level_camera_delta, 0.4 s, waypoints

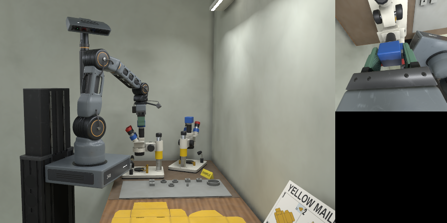R -145 210 1670, 2 100 1, 9 0 -100, 53. Base. Camera 1306, 0 9 100, 100 -1 0

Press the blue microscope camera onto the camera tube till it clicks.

R499471500499501500500 B500500500
